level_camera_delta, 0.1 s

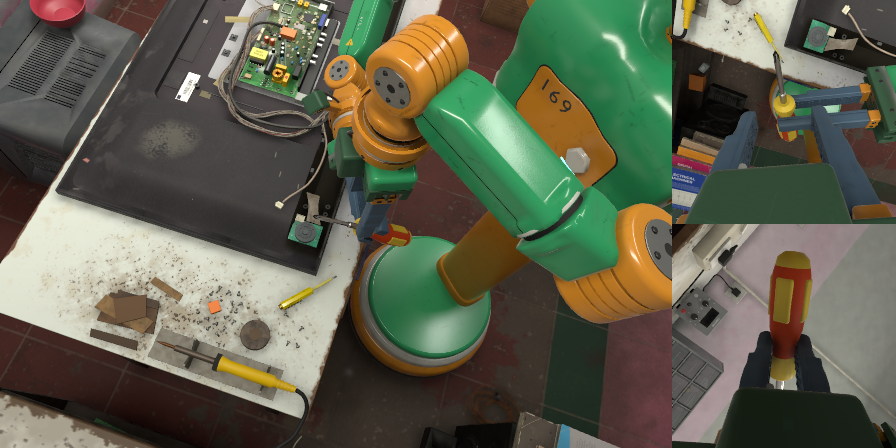R 110 575 239, 12 -1 -99, 61 -79 8, 17. L 85 497 234, 0 100 1, -12 -1 99, 44. Camera 771, 10 92 39, 99 -11 0

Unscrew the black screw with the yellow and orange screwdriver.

R500500500506499446483 L509504501500500500500
